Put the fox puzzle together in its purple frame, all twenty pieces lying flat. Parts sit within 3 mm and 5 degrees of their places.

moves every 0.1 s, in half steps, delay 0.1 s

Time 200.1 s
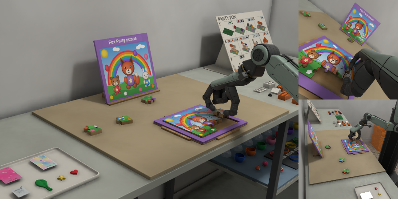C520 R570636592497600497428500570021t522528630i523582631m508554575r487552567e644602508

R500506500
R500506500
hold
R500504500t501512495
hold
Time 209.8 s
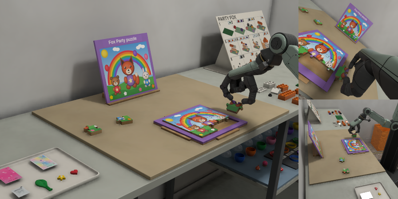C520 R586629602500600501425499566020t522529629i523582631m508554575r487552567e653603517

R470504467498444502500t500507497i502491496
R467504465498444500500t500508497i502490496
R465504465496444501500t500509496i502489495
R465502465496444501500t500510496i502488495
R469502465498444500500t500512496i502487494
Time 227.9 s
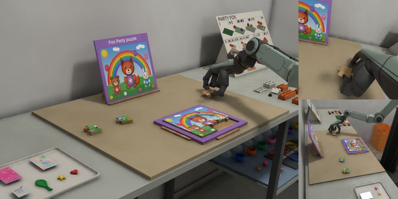C520 R571640655471595485454500589021t523528629i523583630m508554576r486551567e638590558

R489488504513474480500
R490490502515474479500
R488488502515476481500
R488490500515476481500
R488492500515476481500
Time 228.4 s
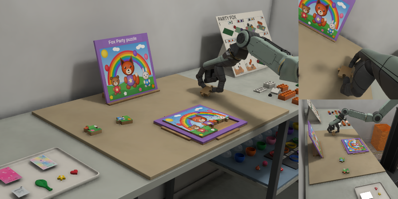C520 R569637656493600494434500575021t523528629i523583630m508554576r486551567e633586562

R488492500517474481500
R487492498517474481500
R489494496517476483500
R489494496517476483500
R489496496517474483500
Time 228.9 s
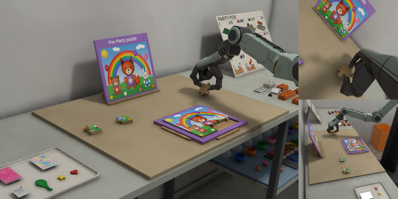C520 R567635656511599511418503557021t523528629i523583630m508554576r486551567e629585562

R487494494518474485500
R488496492520474484500
R490496492520474486500
R492496491520474486500
R492496491522474488500
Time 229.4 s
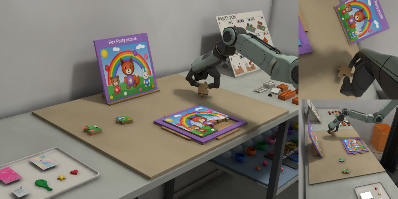C520 R564634655520592533407507536021t523528629i523583630m508554576r486551567e628587558

R492498489523474490500
R492500487523474490500
R494500487523472490500
R496498489523472492500
R498500488523472494500
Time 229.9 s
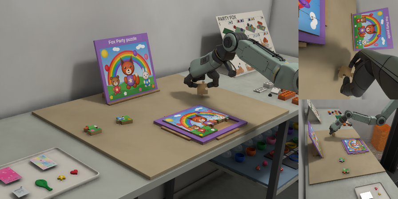C520 R562633653517580557402512512021t523528629i523583630m508554576r486551567e630591551

R498500488524472496500
R500502488524472496500
R502504487524472498500
R504502487526472499500
R504502489525472502500
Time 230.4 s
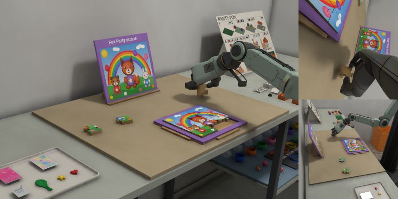C520 R561632651502564577402516489021t523528629i523583630m508554576r486551567e635595543

R506502489523472504500
R508502488523472506500
R508504490523470506500
R509504492524470508500
R509504492522472508500
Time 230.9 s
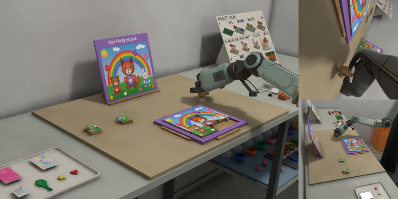C520 R561632648476545586408517466021t523528629i523583630m508554576r486551567e643599536

R509504494520474509500
R508502497518478509500
R506500497514484508500
R504500497509488505500
hold
